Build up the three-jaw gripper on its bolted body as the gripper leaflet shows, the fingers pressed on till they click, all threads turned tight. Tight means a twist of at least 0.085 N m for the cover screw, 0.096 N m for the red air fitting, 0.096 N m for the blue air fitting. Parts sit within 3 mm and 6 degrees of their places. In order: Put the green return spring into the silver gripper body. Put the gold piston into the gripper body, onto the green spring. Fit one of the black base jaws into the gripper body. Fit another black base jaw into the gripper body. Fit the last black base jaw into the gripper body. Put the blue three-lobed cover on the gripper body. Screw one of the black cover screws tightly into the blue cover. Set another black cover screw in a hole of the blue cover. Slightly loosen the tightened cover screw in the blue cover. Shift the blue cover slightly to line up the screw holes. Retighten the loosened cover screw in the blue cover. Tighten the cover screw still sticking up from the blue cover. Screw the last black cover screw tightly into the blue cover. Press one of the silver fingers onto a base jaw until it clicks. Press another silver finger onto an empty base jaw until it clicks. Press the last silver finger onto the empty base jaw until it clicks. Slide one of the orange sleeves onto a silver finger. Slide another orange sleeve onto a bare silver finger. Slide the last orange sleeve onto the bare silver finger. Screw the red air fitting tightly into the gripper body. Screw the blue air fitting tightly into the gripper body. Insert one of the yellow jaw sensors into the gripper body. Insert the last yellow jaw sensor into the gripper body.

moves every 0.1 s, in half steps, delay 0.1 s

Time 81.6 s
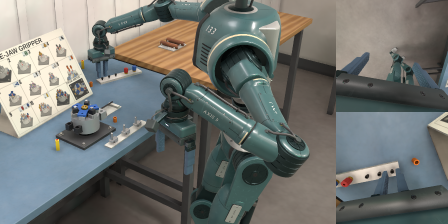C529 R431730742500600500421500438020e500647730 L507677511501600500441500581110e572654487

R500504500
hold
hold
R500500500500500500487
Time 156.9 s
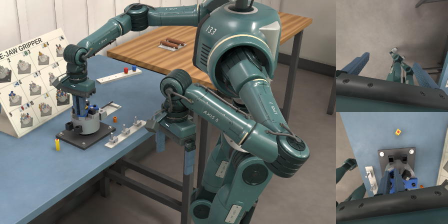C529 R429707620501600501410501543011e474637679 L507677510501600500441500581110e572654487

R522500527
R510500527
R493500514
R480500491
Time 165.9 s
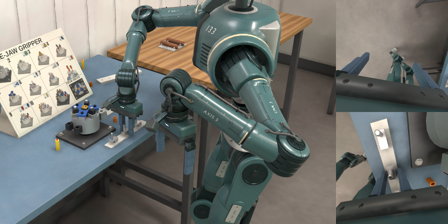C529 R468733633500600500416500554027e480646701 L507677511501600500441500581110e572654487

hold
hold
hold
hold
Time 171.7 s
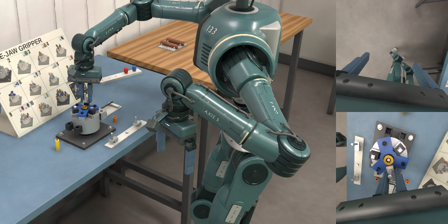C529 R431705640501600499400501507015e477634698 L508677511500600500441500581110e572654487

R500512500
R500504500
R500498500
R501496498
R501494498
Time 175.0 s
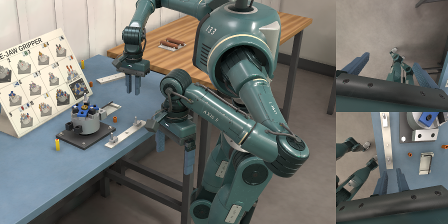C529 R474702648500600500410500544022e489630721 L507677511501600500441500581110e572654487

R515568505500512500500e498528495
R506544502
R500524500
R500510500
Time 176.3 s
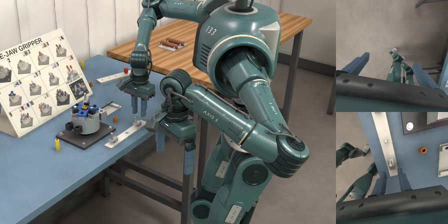C529 R478723649500600500416500555028e488640719 L507677511501600500441500581110e571654487

R499544497
R500532500
R500518500
hold
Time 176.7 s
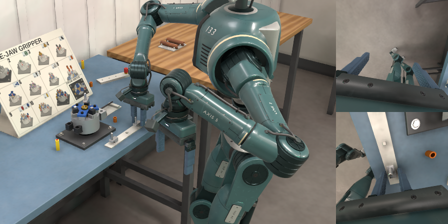C529 R478732648500600500416500555028e488646716 L507677511501600500441500581110e571654487

hold
R500500500
hold
R500500500500500500479
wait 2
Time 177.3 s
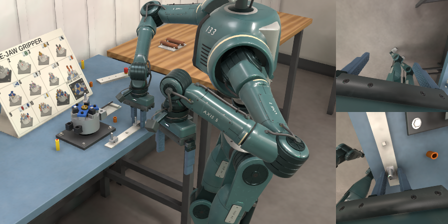C529 R478733648500600500416500555023e488646716 L507677511501600500441500581110e571654487

hold
hold
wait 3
R500490500
R500476500
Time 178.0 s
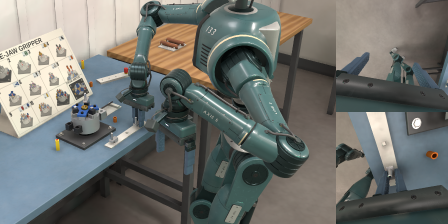C529 R478733648500600500416500555015e488646716 L507677511501600500441500581110e571654487

R500454500
R496436499500506500500
R474426489500528500500e493462495
R451424477501554498500e484462484
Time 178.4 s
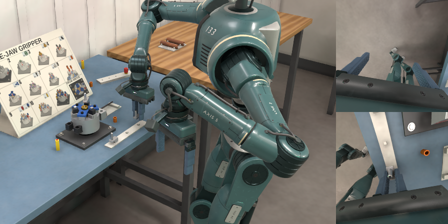C529 R477724648499600500417500556015e488642718 L507677511501600500441500581110e571654487

R433438466501574498500e477472469
R422452462500586500500
R418458461499590502500
R418460461499590502500
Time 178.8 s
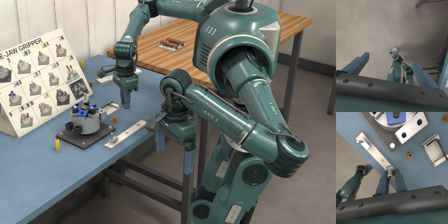C529 R461709640500600500464500593015e482635709 L507677511501600500441500581110e571654487

R420460462499590502500
R420462462499588502500
R428468464500580500500
R438476470500568500500
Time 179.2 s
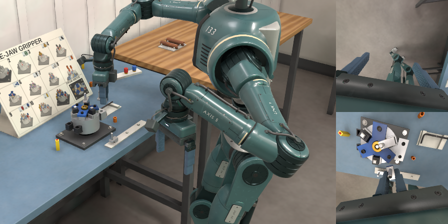C529 R446701633500600500523500597015e478634700 L507677511501600500441500581110e571654487

R460492482499546502500
R482506492499522502500
R494510498499508502500
hold
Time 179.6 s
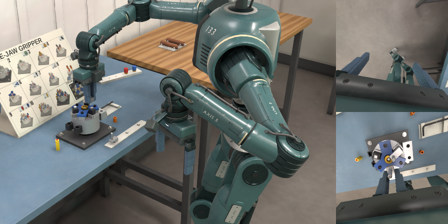C529 R437699628500600500556500583015e476634693 L507677511501600500441500581110e571654487

hold
hold
R500502500
R501506498502498501500
R504510495
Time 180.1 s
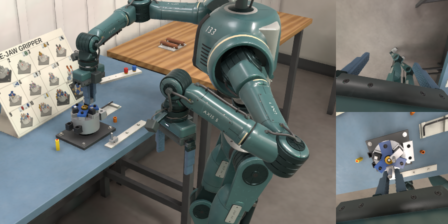C529 R437700628499600500556500583015e476634692 L507677511501600500441500581110e571654487

R504510495
R504510495
R504508495
R504508495
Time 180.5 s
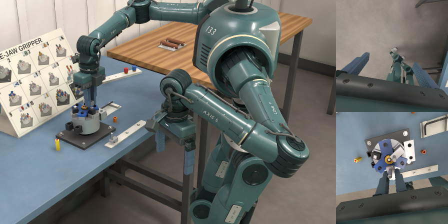C529 R437702627499600501556500583015e475635691 L507677511501600500441500581110e571654487

R503510497
R503510499
R500510500
R499510502
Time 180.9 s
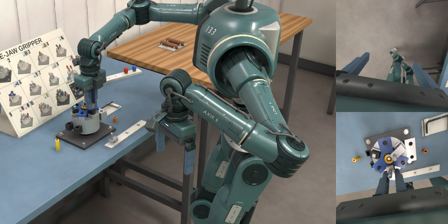C529 R438704627499600501556500583015e475636691 L507677511501600500441500581110e571654487

R499508502
hold
R500504500
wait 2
R499506502
R499508502
R499512502
R500516500
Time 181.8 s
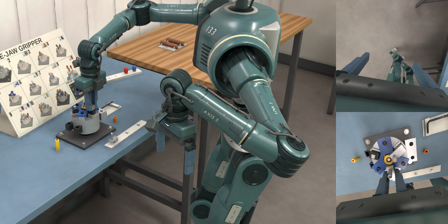C529 R438705627499600501556500583015e475637691 L508677511500600500441500581110e571654487

hold
hold
R499510502
R499504502
R499500502
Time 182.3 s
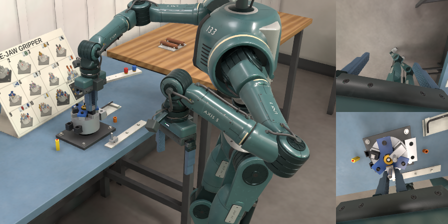C529 R438705627499600501556500583015e475637691 L508677511501600500441500581110e571654487

R498496499
hold
R500496500
hold
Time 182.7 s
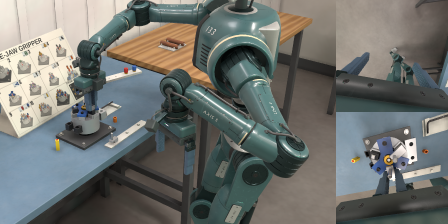C529 R438705627499600501556500583015e475637691 L507677511501600500441500581110e571654487

hold
R500496500500500500510
R500496500500500500507
hold
hold
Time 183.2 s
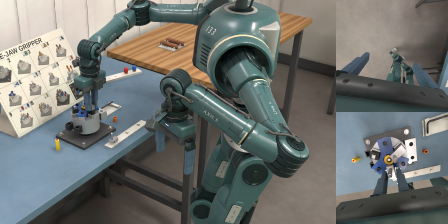C529 R438705627499600501556500583022e475636691 L507677511501600500441500581110e571654487

R500496500
R500486500
R500466500
R503444499
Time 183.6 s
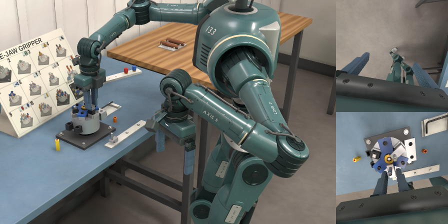C529 R438701627499600501556500583022e475635691 L507677511501600500441500581110e571654487

R504424499502494501500e501452503
R511410499503482503500
R522420499505460510500
R535454502505432517500
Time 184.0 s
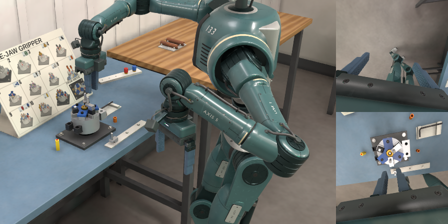C529 R439685627496600502547500588022e476626692 L507677510501600500441500581110e572654487

R542482502505416521500
R545496499503412522500
R546508497499410521500
R546524495495412521500
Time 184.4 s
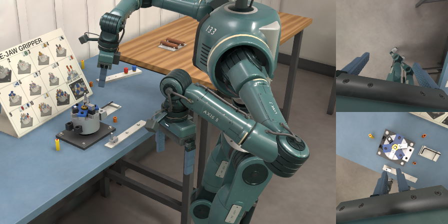C529 R449681627480598497486500599022e479622700 L507677511501600500441500581110e572654487

R544554494493416521500
R542586494490424516500
R535604495490438511500e520556534
R527610497493454508500
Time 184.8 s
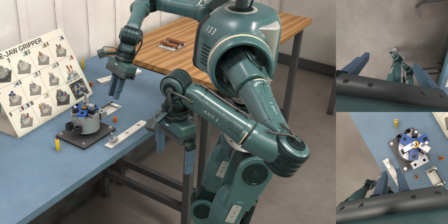C529 R458696625475594477432500574022e483630711 L507677511501600500441500581110e572654487

R520602496494466506500
R515588499494476504500
R510566501497484501500
R504542499
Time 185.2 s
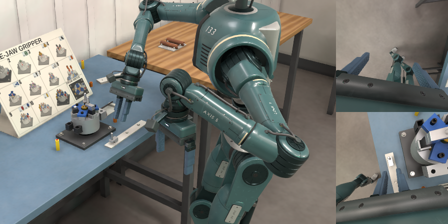C529 R462716625477592467417500555022e486642715 L507677511501600500441500581110e571654487

R501522498
hold
hold
hold
R496508494500500500506
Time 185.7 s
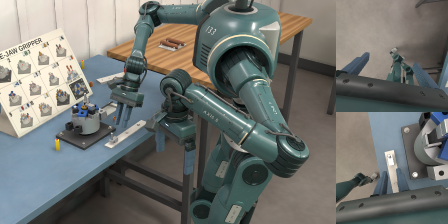C529 R463720625478592466416500554022e486646714 L507677511501600500441500581110e571654487

R489518483
R483538475e487518470
R482554473e487528464
R486548478e492528470
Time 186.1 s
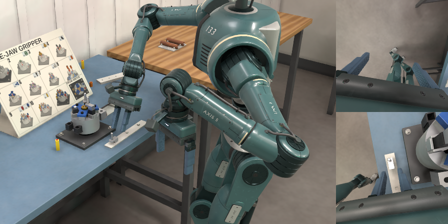C529 R460726621478592466416500554028e484650708 L507677511501600500441500581110e572654487

R492530487e496518482
R496514494e500510494
Re502506501
hold
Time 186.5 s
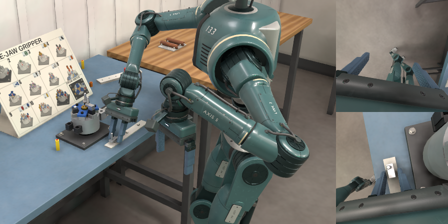C529 R458732618478592466416500554028e483652705 L507677511501600500441500581110e571654487

hold
R500502500500500500479
hold
hold
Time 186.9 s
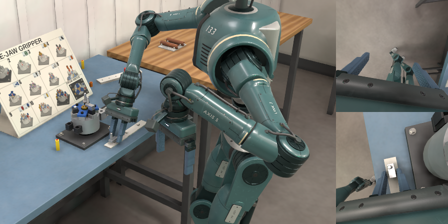C529 R459732618478591466416500554021e483653706 L507677511501600500441500581110e572654487

hold
hold
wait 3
R501492503
R501478503
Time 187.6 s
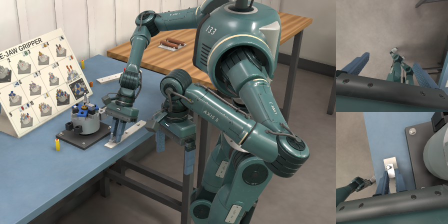C529 R459732618478591466416500554015e483653706 L507677511501600500441500581110e572654487

R500452500499494502500e495464509
R500432500500484500500
R501424503500460500500e495430515
R502426507500436500500
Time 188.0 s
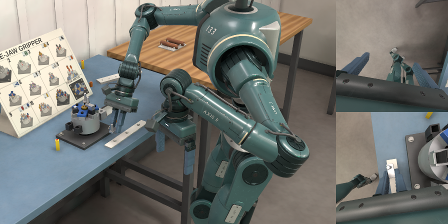C529 R459721618481591464411500546015e483646708 L507677511501600500441500581110e572654487

R503430510501424498500
R504434512501420498500
R504436512498418499500
R504432514500412500500
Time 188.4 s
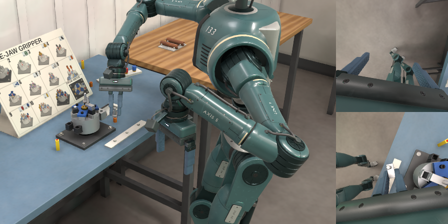C529 R459704621507591460401500483015e483634711 L507677511501600500441500581110e571654487

R505430517501408498500
R504426518501404498500
R504428520500404500500
R503428522502406501500
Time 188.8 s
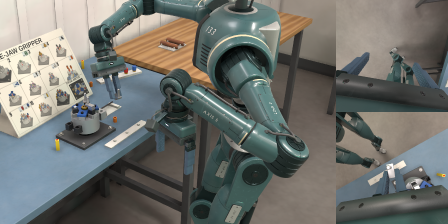C529 R460690625529591471429500429015e481631708 L507677511501600500441500581110e571654487

R502436520502416501500e484462454
R499452515502438501500e488464462
R499474510502464501500e493478477
R498490506501484498500
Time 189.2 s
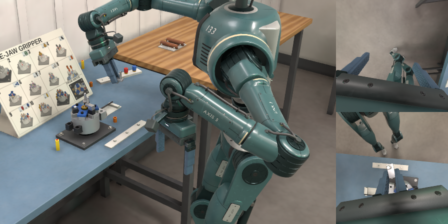C529 R460677629539591492478501403015e478624698 L507677510501600500441500581110e572654487

R499498502
hold
hold
B502500500
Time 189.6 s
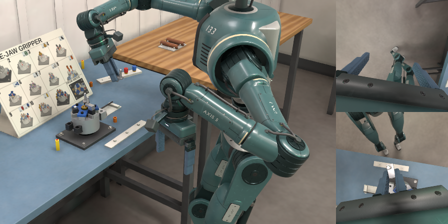C529 R460677629540591492480501402015e478624698 L507677511501600500441500581110e572654487

B511502500
B526505500
B540507499
B549509499
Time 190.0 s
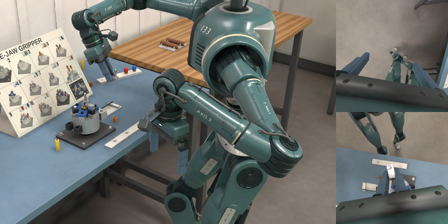C529 R451677627540591492479501402015e468624696 L498677509500600500441500581110e562654485

B553509499
B551509499
B542507499
B529505500
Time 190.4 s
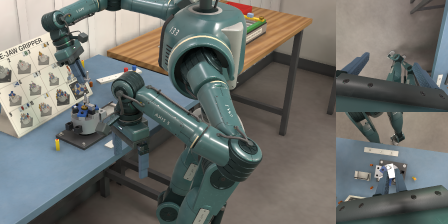C529 R430677624540591492479501402015e451624693 L477677505501600500442500581110e544654482

B513503500
hold
hold
hold
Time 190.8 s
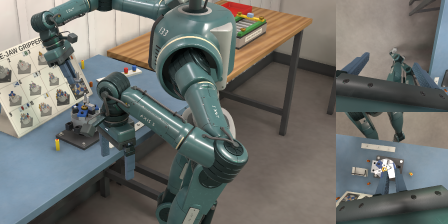C529 R425677622540591492479501402015e443624691 L472677504501600500442500581110e536654480

hold
R498500499
hold
hold
hold
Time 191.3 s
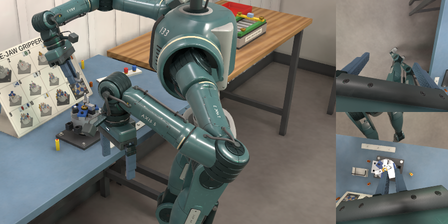C529 R426677623540591492479501402015e443624691 L472677504501600500442500581110e536654480

R499510502500490500500
R498524506500476500500
R498546512500454500500
R496564518500436500500
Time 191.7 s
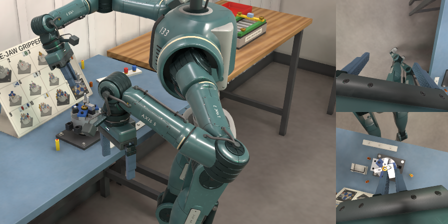C529 R425683624541591500498501400015e442627689 L472677504501600500442500581110e536654480

R493572519502432501500
R492572516501436503500
R494552511499458502500
R498530506500482500500
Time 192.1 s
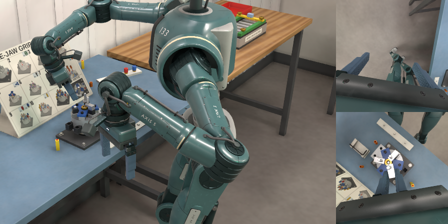C529 R424697627537591517540501409015e441633683 L472677504501600500442500581110e536654480

R499514502500494500500
hold
R501500498
hold
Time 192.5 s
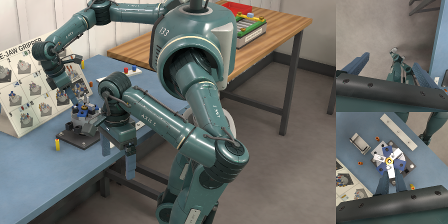C529 R424699627536591518543501410015e440634682 L472677504501600500442500581110e536654480

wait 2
R499502502
R500504506501498498500
R500508506
R499510504
